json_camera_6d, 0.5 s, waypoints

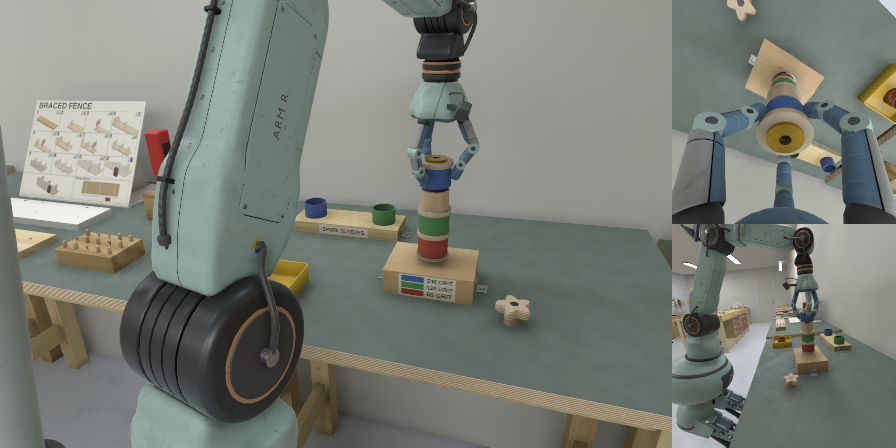R 172 -91 788, 4 92 40, -94 -10 33, 48, tips 0 -31 146, 28 16 147, -28 16 147. Base. Camera 458, -5 -92 -40
{"arm": {"position": [0.172, -0.091, 0.788], "rotation": [-0.345, 0.386, -0.856, -0.938, -0.103, 0.331], "gripper": 0.048, "thumb": [0.000, -0.031, 0.146], "index": [0.028, 0.016, 0.147], "middle": [-0.028, 0.016, 0.147]}, "base": [0.000, 0.000, 0.000]}

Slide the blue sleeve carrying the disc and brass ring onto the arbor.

{"arm": {"position": [0.172, -0.084, 0.791], "rotation": [-0.345, 0.387, -0.855, -0.938, -0.099, 0.333], "gripper": 0.034, "thumb": [0.000, -0.024, 0.144], "index": [0.019, 0.011, 0.144], "middle": [-0.019, 0.011, 0.144]}, "base": [0.000, 0.000, 0.000]}
